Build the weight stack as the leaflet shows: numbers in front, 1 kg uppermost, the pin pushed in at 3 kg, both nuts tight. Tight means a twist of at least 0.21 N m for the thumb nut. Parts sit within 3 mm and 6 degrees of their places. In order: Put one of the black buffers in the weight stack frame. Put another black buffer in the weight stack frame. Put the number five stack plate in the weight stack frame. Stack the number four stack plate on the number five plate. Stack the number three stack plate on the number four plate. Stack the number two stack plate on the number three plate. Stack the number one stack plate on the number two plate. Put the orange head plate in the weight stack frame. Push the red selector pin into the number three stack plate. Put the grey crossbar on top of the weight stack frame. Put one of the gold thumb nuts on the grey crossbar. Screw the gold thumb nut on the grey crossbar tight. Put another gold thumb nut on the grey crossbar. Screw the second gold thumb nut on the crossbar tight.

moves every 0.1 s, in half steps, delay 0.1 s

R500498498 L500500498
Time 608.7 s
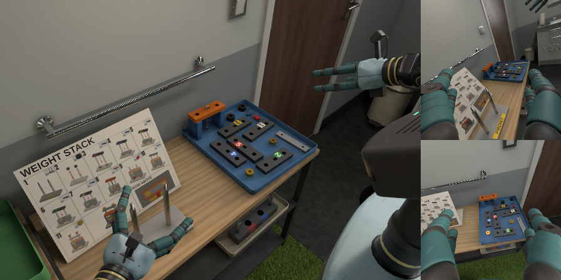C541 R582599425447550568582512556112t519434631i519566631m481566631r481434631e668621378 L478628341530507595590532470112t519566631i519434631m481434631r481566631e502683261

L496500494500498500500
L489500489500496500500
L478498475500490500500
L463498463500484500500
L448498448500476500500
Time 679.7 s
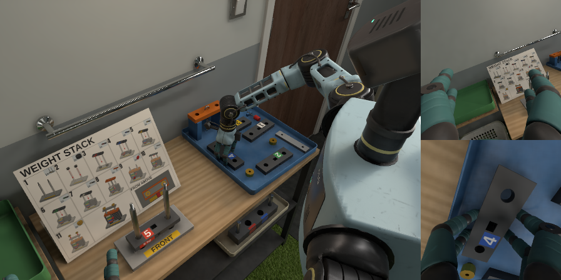C541 R522712471500600500541500591051t519476630i519543631m481526631r481459631e587616469 L452613302449507586582532547112t519566631i519434631m481434631r481566631e529667267

R500448498
R500422498
R502416498
R502418498
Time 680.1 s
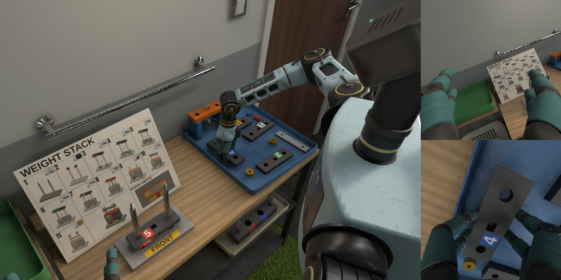C541 R522706471499600500541501591050t519476630i519542631m481526631r481460631e589614469 L452613302449507586583532547112t519566631i519434631m481434631r481566631e529667267

R500440498
R500462498
hold
hold
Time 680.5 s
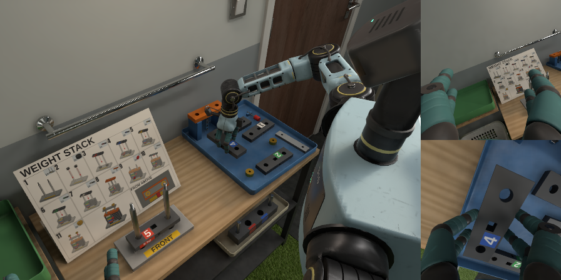C541 R522696471499600500541500591050t519476630i519542631m481526631r481460631e593611469 L453613302449507586582532547112t519566631i519434631m481434631r481566631e529667267

R502492498
hold
R502492496
R495484486500506500500
R486474471500512500500
R474456448500522500500
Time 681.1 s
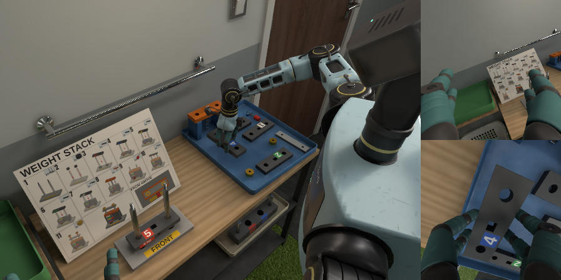C541 R522696471500600500541501591050t519476630i519542631m481526631r481460631e593611469 L452613302449507586582532547112t519566631i519434631m481434631r481566631e529667267

R465444426500532500500
R453432409500540500500
R449426401500544500500
R446422396500546500500e434490499
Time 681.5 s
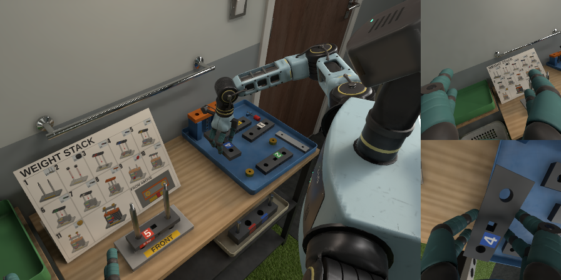C541 R516689461499600500556501583050t519476630i519542631m481526631r481460631e589611469 L452613302449507586582532547112t519566631i519434631m481434631r481566631e529667267

R448420395500548500500t499526490i501459489m501460480r501539490
R448420395500548500500
R448420395500548500500
R446422396498546500500
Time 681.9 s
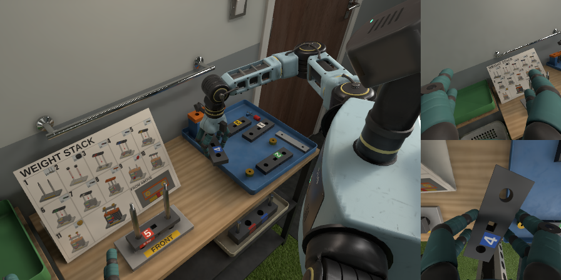C541 R507676443500600500577500564050t519475630i519542631m481526631r481460631e579609469 L452613302449507586582532547112t519566631i519434631m481434631r481566631e529667267

R446422396498546500500
R446422394498548500500
R446424394500548500500
R446432392500550500500
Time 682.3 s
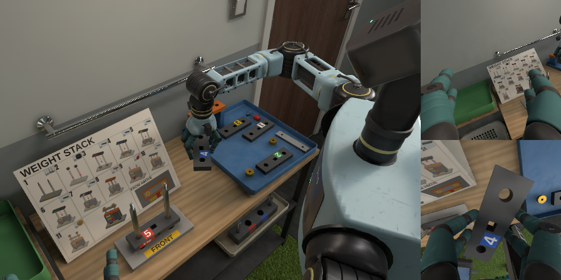C541 R498664426500600500592500540050t518475630i519541632m481527631r481460631e563607465 L452613302449507585582532547112t519566631i519434631m481434631r481566631e529667267

R444442388500550500500
R442458384498552502500e401478431
R439472382498554502500
R439490380498556502500
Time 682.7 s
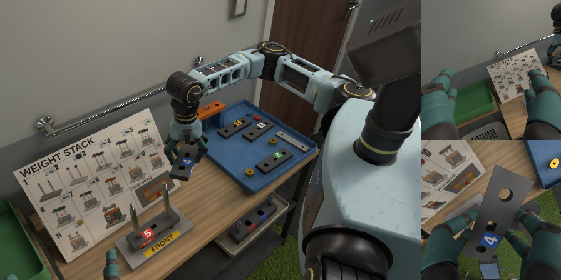C541 R488655407501600500599499511050t518475630i519541632m481527631r481460631e546604456 L452613302449507585582532547112t519566631i519434631m481434631r481566631e529667267

R441502382500554502500
R446512390500552502500
R451512401500546502500
R463510424498536502500
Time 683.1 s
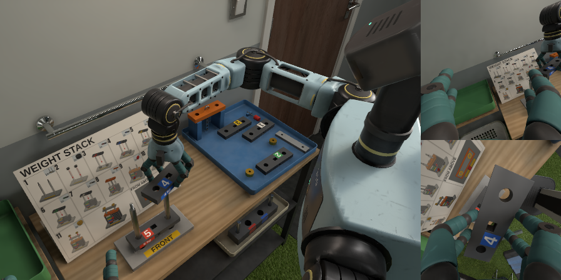C541 R477655387501600501598500479050t518475630i519541632m481527631r481461631e531603440 L452613301449507585582532547112t519566631i519434631m481434631r481566631e529667267

R474504448498524502500
R488500475
hold
R502494502500502502500
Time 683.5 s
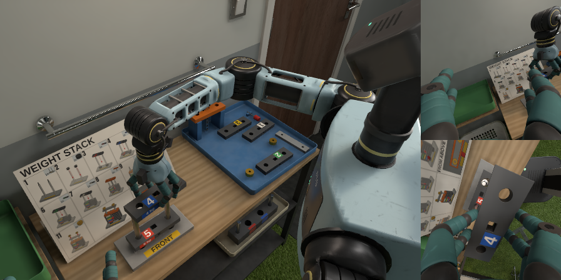C541 R471657376501600500593499462050t518475631i519541632m481527631r481461631e525604430 L452613301449507586583532547112t519566631i519434631m481434631r481566631e529667267

hold
hold
hold
hold
hold
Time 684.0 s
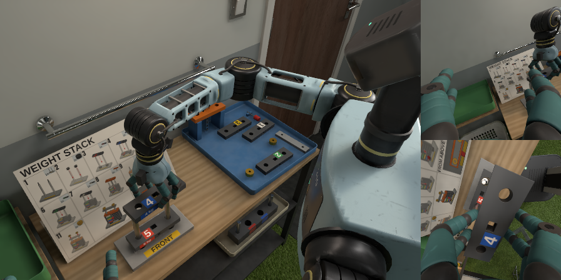C541 R471657376500600500592500461050t518475631i519541632m481527631r481461631e525604430 L452613301449507586583532547112t519566631i519434631m481434631r481566631e529667267

R506494504
hold
hold
R504492502
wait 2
R493494513498504500500
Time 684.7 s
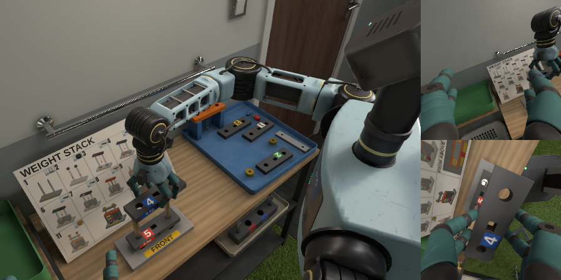C541 R471657376500600500592500461050t518475631i519541632m481527631r481461631e525604431 L452613301449507586583532547112t519566631i519434631m481434631r481566631e529667267

R484496523498508500500
R472500534498510500500
R471504538500512500500
R476512530500510500500
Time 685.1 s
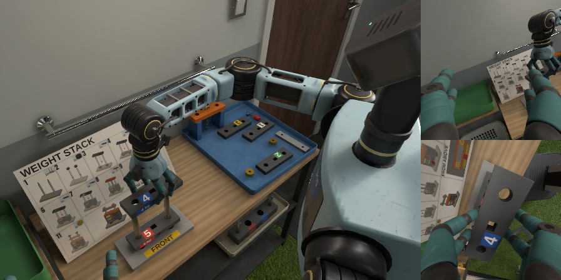C541 R468658380500600499591499457050t518475631i519541632m481527631r481461631e526605431 L452613301449507586583532547112t519566631i519434631m481434631r481566631e529667267

R487522519
R497528508
R502532504t500525491i501460489m501460480r501538490
R502532502
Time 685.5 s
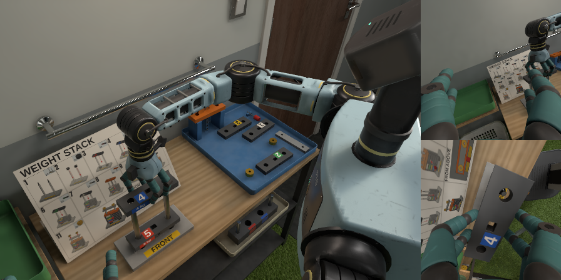C541 R465663383501600499589499454050t518475631i519541632m481527631r481461631e525607430 L452613301449507586583532547112t519566631i519434631m481434631r481566631e529667267

R504538502
R504552500t500526490i501460488m501459479r501538489
R504570502
R504586500
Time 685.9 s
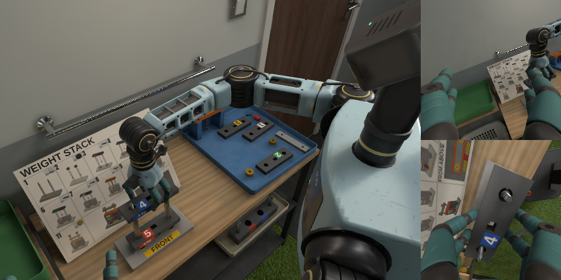C541 R465672383501600499589499454050t519475631i519541631m481526631r481461631e525610430 L452613301449507586583532547112t519566631i519434631m481434631r481566631e529667267

R504594500
R502592500i501461489m501459479r501538489
R504586502
R504566502
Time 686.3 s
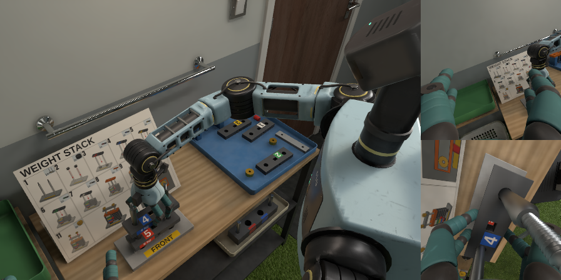C541 R465689383501600499589499454050t519475631i519541631m481526631r481461631e526618428 L452613301449507586583532547112t519566631i519434631m481434631r481566631e529667267

R504546502
R502530500
R502520500
hold
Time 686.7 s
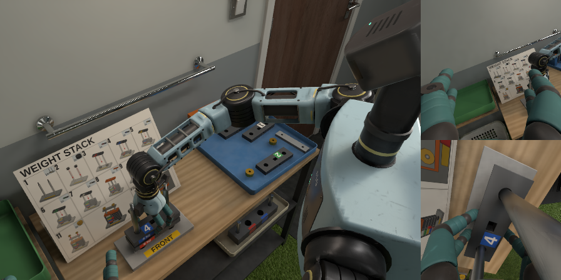C541 R465698383501600499589499454050t519475631i519541631m481526631r481461631e526623426 L452613301449507586583532547112t519566631i519434631m481434631r481566631e529667267

R504502502
R504494502i501461489m501459479r501538489
Ri501461489m501459479r501538489
Ri501461489m501459479r501538489
Ri501461489m501459479r501538489
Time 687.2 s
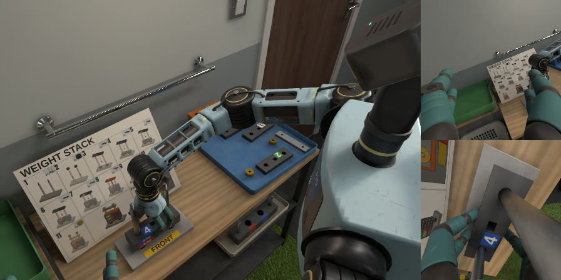C541 R465700383500600499589499454050t519475631i519541631m481526631r481461631e526624425 L452613301449507586583532547112t519566631i519434631m481434631r481566631e529667267

Rt500493500i500511499m500502499r500488499
Rt500489500i500514499m500511500r500484499
Rt500486500i500515498m500511500r500484498
R502502502t500493500i500511499m500511500r500488499
Rt500502500i500501500m500501500r500499500
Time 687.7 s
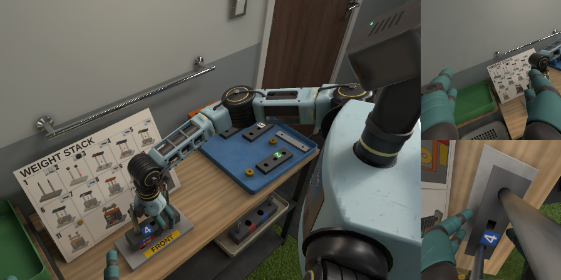C541 R465699383500600499589500454074t519463631i519553630m481535631r481447630e526623425 L453613301449507586582532547112t519566631i519434631m481434631r481566631e529667267

Rt500506500i500497501m500496500r500504501
Ri500495501m500494500
hold
Rr500502500
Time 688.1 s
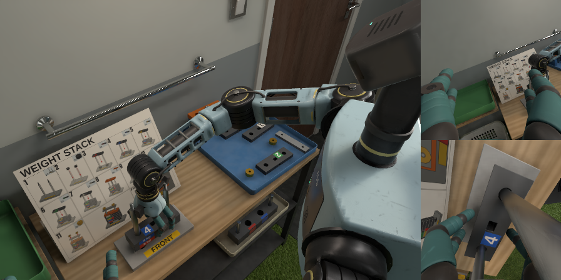C541 R465699383500600499589499454068t519468631i519552631m481533631r481448631e526624425 L452613301449507586583532547112t519566631i519434631m481434631r481566631e529667267

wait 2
R502480500
R504458500
R504422502
R504396502
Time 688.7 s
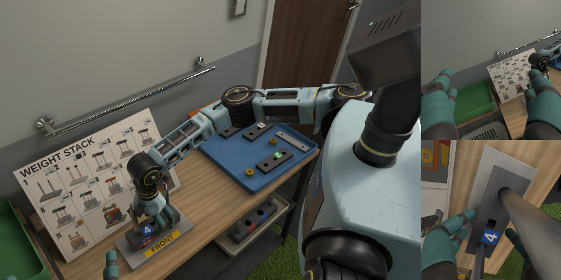C541 R465697383500600500589500454066t519468631i519550631m481532631r481450631e526623426 L452613301449507586583532547112t519566631i519434631m481434631r481566631e529667267

R502374502
R502364502
R504362504
R513370513500502500500
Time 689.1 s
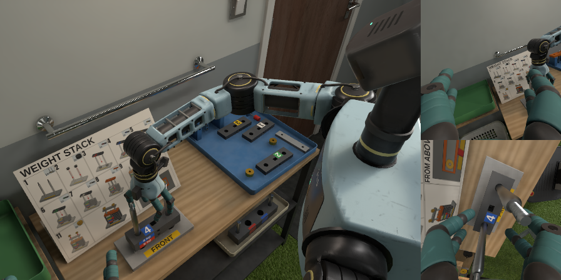C541 R465678383500600499589500454066t519468631i519550631m481532631r481450631e526614430 L452613301449507586583532547112t519566631i519434631m481434631r481566631e529667267

R535416544502510502500
R561466574506516506500
R579510599507522508500
R586530608509522509500
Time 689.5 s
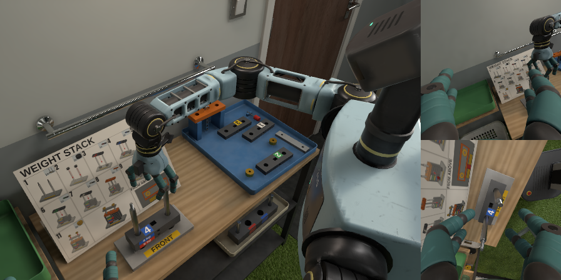C541 R469662388498600501587502450066t519468631i519550631m481532631r481450631e530607438 L452613301449507586583532547112t519566631i519434631m481434631r481566631e529667267

R586540608507524510500
R586542606507522510500
R586542606507522510500
R588542606507522510500e613506568
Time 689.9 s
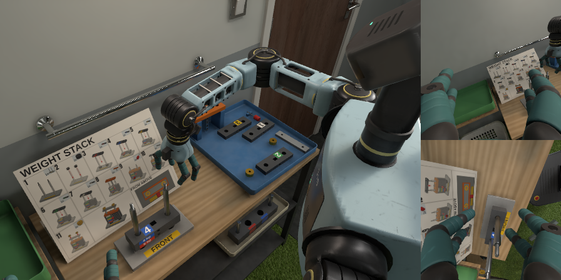C541 R483667407491599506579510440066t519468631i519550631m481532631r481450631e545608455 L452613301449507586583532547112t519566631i519434631m481434631r481566631e529667267

R588544606507524512500e618506558
R588542606507524512500e622502547
R586542606505524512500
R586542606505522512500
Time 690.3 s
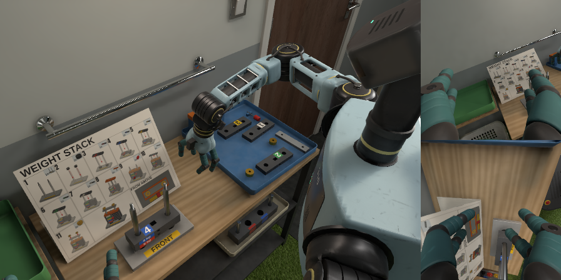C541 R497675425485598511569519430066t519468631i519550631m481532631r481450631e565609466 L452613301449507586583532547112t519566631i519434631m481434631r481566631e529667267

R584540606505522512500
R584540606505522510500
R578538609503522508500
R574538613498522504500
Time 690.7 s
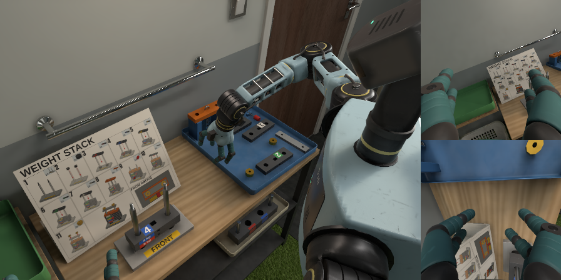C541 R511682444479597515558525422066t519468631i519550631m481532631r481450631e588610470 L453613302449507586583532547112t519566631i519434631m481434631r481566631e529667267

R568538615496520500500
R563536620494520496500
R559536622492520495500
R555534624491520491500
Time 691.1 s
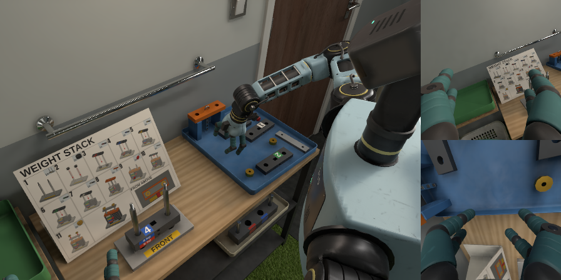C541 R523689463480597516548523415066t519468631i519550631m481532631r481450631e604608468 L453613302449507586583532547112t519566631i519434631m481434631r481566631e529667267

R553534625491520489500
R551532625491520487500
R547532627489520487500
R539530628489520487500
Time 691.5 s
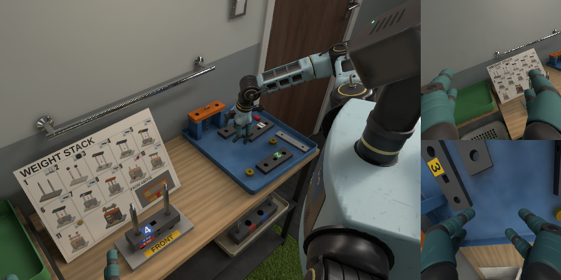C541 R532695485488599511538515409066t519468631i519550631m481532631r481450631e607607467 L453613302449507586583532547112t519566631i519434631m481434631r481566631e529667267

R523528625487516487500
R504522616487514487500e413522512
R488512591489508491500e407524511
R478502562494504494500e418516506
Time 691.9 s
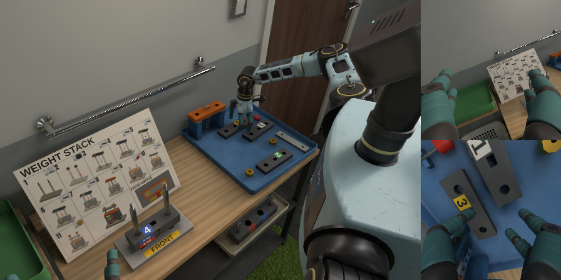C541 R537700506497600503530504405066t519468631i519550631m481532631r481450631e597611469 L453613302449507586582532547112t519566631i519434631m481434631r481566631e529667267

R482498531498502496500e446512502
hold
hold
hold
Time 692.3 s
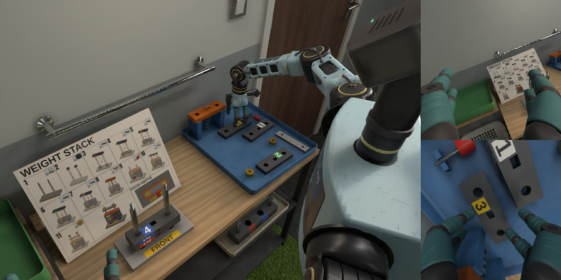C541 R534701514500600499528499404066t519468631i519550631m481532631r481450631e587613469 L452613302449507586582532547112t519566631i519434631m481434631r481566631e529667267

hold
hold
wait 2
R500498494
hold
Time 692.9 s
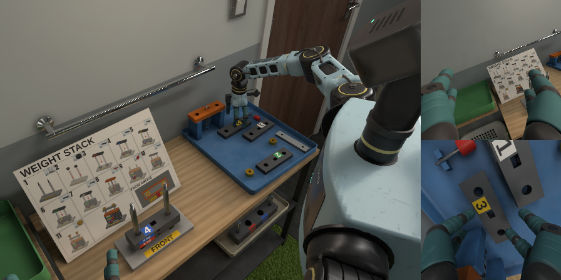C541 R534701515500600500528500404066t519468631i519550631m481532631r481450631e587613469 L453613302449507586582532547112t519566631i519434631m481434631r481566631e529667267

hold
R500498498
hold
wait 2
Rt500483501i500487501m500515500r500513501
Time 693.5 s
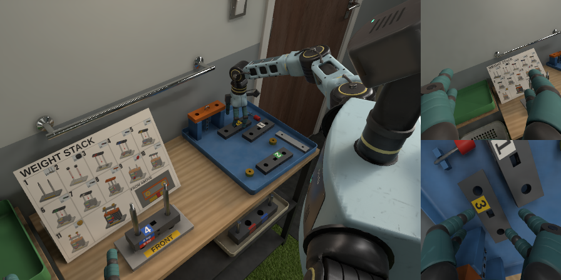C541 R534701514500600500528500404066t519468631i519550631m481532631r481450631e587613469 L453613302449507586582532547112t519566631i519434631m481434631r481566631e529667267

Rt500482501i500484501r500516501
Ri500485500m500515499r500515500
Rt500494499i500490499m500509499r500510499
Ri500494499
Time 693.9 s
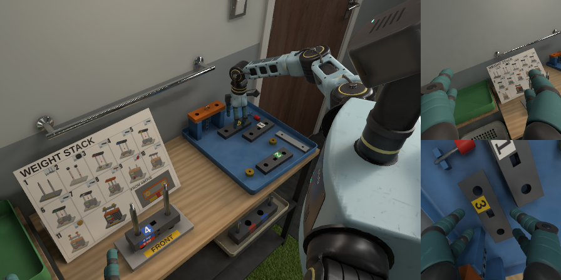C541 R534701514500600500528500404068t519451632i519536632m481546631r481465632e587613469 L453613302449507586582532547112t519566631i519434631m481434631r481566631e529667267

hold
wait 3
R502514500
R502530500
R502546500
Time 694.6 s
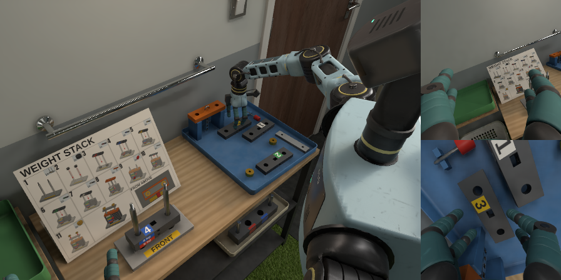C541 R534701514500600500528500404066t519450631i519532631m481550631r481468631e586613469 L453613302449507586582532547112t519566631i519434631m481434631r481566631e529667267

R500550500
R500544500
R500532500
hold
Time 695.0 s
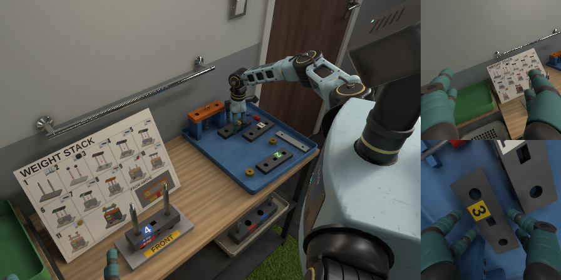C541 R534710514500600500528500404066t519450631i519531631m481550631r481468631e582617468 L452613302449507586583532547112t519566631i519434631m481434631r481566631e529667267

R502506498
hold
hold
hold
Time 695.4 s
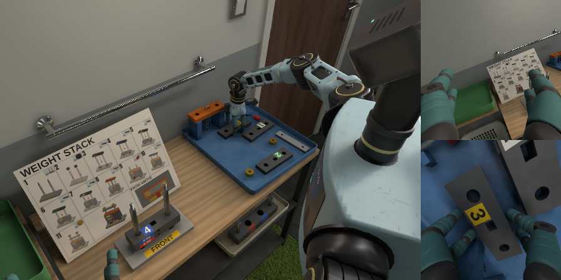C541 R534712514500600500528500404066t519450631i519531631m481550631r481468631e581618468 L453613302449507586582532547112t519566631i519434631m481434631r481566631e529667267

Rt500505500i500495500m500494500r500505500
hold
Rt500505500i500495500m500494500r500505500
Rt500505500i500495500m500499500r500505500
Rt499500500i500500499r500501500
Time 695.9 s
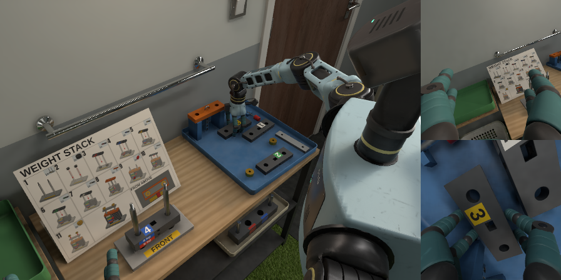C541 R534712514500600500528500404057t519455631i519528631m481546631r481473631e581618468 L453613302449507586582532547112t519566631i519434631m481434631r481566631e529667267

Rt500510500i500485496m500482500r500515496
Rt500521498i500470488m500465495r500529489
Rt500530495i500460481m500454489r500539481
R502488500500500500500
R502472500
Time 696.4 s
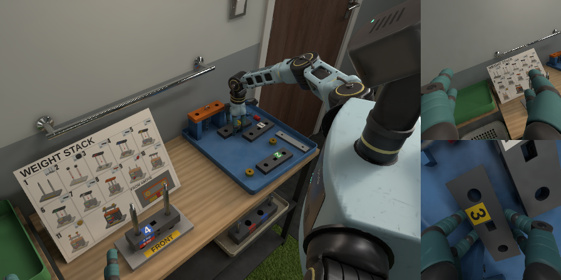C541 R534712514500600500528500404051t519458631i519526631m481542631r481475631e581618468 L453613302449507586582532547112t519566631i519434631m481434631r481566631e529667267

R500448498r500539480
R500422498t500524496i500460480m500460489
R502408496
R504416496
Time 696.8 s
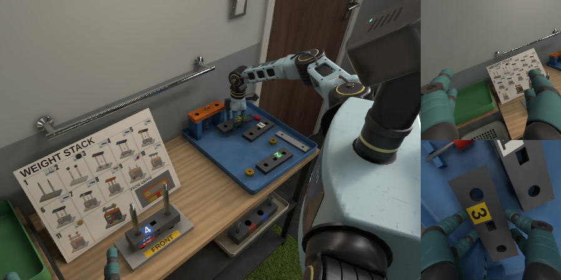C541 R534705515500600500528500404050t518460631i519526631m481540631r481474631e584615469 L452613302449507586582532547112t519566631i519434631m481434631r481566631e529667267

R502440496
R500466498
hold
hold
